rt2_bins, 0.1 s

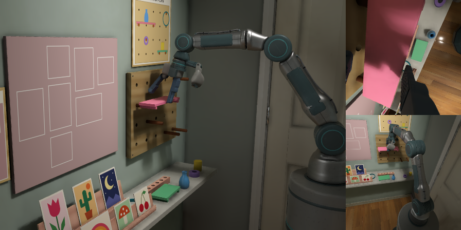R 620 307 405, 15 22 -96, -96 -22 -20, 83. Base. Camera -457 1544 665, 64 -75 -19, -76 -65 2

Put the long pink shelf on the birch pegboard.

0 128 126 128 120 117 128 19 128 128 128
